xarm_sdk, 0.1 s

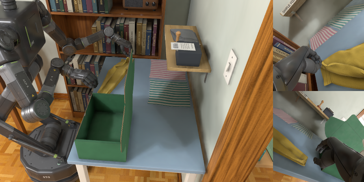R 367 -66 861, 49 -8 -87, 86 -13 50, 25, tips 15 27 124, 21 67 125, 4 67 125, -12 68 122, -28 69 109. L 557 354 820, 18 -3 -98, -97 17 -19, 0, tips 15 -44 122, 20 -55 125, 4 -52 124, -13 -50 122, -28 -51 109. Base. Camera 605 -1078 1623, 1 78 -62, 100 0 1
right.set_servo_cartesian([366.6, -65.8, 860.7, 150.1, 0.2, 81.3])
right.set_gripper_position(217)
right.move_thumb(15.1, 27.2, 124.1)
right.move_index(21.1, 67.0, 125.3)
right.move_middle(4.2, 66.6, 125.4)
right.move_ring(-12.4, 67.6, 121.5)
right.move_little(-28.0, 68.9, 109.1)
left.set_servo_cartesian([556.8, 354.3, 820.5, -169.2, 0.3, -99.7])
left.set_gripper_position(0)
left.move_thumb(14.9, -43.9, 122.0)
left.move_index(20.3, -55.4, 125.0)
left.move_middle(3.8, -51.9, 124.3)
left.move_ring(-12.5, -49.7, 121.5)
left.move_little(-27.6, -51.5, 109.1)
base.move(0.0, 0.0, 0.0)

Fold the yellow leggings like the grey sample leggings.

right.set_servo_cartesian([366.7, -65.8, 860.6, 150.0, 0.2, 81.3])
right.set_gripper_position(219)
right.move_thumb(15.2, 27.0, 124.1)
right.move_index(21.1, 66.3, 125.3)
right.move_middle(4.2, 66.7, 125.4)
right.move_ring(-12.4, 66.9, 121.5)
right.move_little(-28.0, 69.1, 109.1)
left.set_servo_cartesian([550.3, 361.5, 821.6, -166.1, 0.1, -97.1])
left.move_thumb(16.6, -50.8, 119.3)
left.move_index(20.0, -48.5, 122.3)
left.move_middle(4.0, -52.0, 123.4)
left.move_ring(-12.5, -50.5, 121.5)
left.move_little(-27.5, -51.4, 109.1)
